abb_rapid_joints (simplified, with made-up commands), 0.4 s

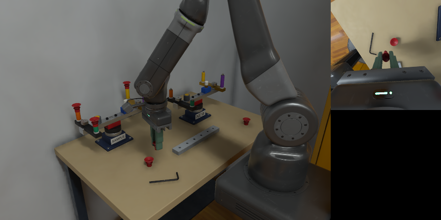R joints -33 33 114 1 32 138, 387 137 901, 0 1 -100, 96 -27 0, 19. Torso joints 487. Base. Camera -165 622 1380, 65 -62 -44, -70 -72 -2
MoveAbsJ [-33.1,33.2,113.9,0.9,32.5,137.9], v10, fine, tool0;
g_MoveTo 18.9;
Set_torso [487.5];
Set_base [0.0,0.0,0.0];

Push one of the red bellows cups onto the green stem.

MoveAbsJ [-17.8,28.2,112.3,0.1,39.3,123.2], v300, fine, tool0;
g_MoveTo 0.3;
Set_base [-0.2,0.0,0.0];
